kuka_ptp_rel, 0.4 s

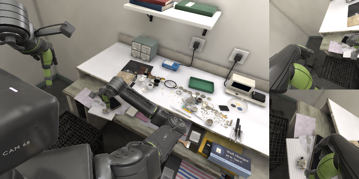R joints 49 49 -44 113 51 -79 31, 503 -210 893, -1 0 -100, 96 29 -1, 30, tips 15 16 125, 15 79 126, 6 43 74, -10 40 66, -21 39 59. L joints 137 12 -82 97 -79 99 -93, 359 -40 1223, 0 0 -100, -100 0 0, 96, tips 15 12 123, 21 -106 124, 4 -106 125, -13 -107 122, -28 -104 102. Torso joints 369. Camera -110 -171 1544, 71 -23 -67, -25 -97 7

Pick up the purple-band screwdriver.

R: GRIP(71.2)
R: SET_thumb({thumb_x -0.1, thumb_y -22.7, thumb_z -2.8})
R: SET_index({index_x 1.1, index_y 20.6, index_z -2.5})
